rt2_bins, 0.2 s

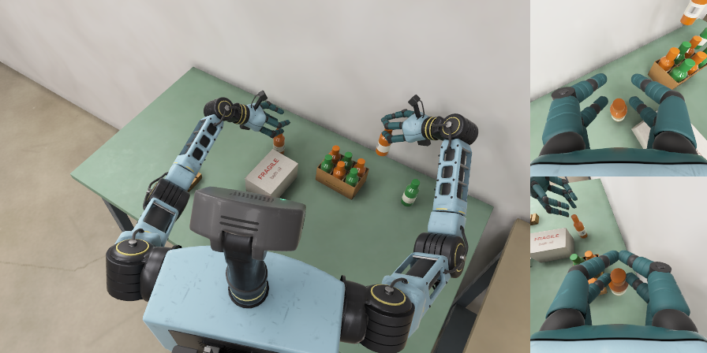R 680 -255 230, 50 65 -57, 79 -61 0, 0, tips 19 -6 130, 19 7 131, -19 17 131, -19 -18 131. L 710 63 150, 46 -71 -54, -84 -54 0, 31, tips 19 24 131, 19 -23 131, -19 -24 131, -19 24 131. Base. Camera -200 -96 1141, 57 13 -81, 20 -98 -2

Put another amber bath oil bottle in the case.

0 103 155 135 127 127 140 255 128 128 128 128 128 128 128 128 128 128 128 128 129 127 126 128 128 128 184 128 128 128 128 128 128 128 128 128 128 128 128 128 128 128
